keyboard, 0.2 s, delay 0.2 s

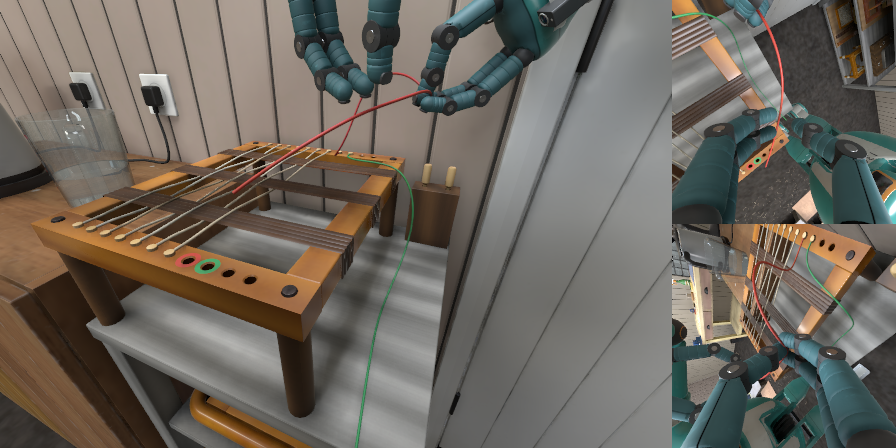R 101 32 336, -75 66 -1, 65 74 18, 0, tips 0 -3 146, 12 2 147, -12 2 147. L 20 7 247, 32 92 -25, 51 -38 -77, 16, tips 0 17 145, 12 -16 147, -12 -16 147. Base. Head 12 30. Camera 279, 0 50 87, 100 0 0

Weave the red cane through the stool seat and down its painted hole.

L> d2 f7 s1 i1 e1
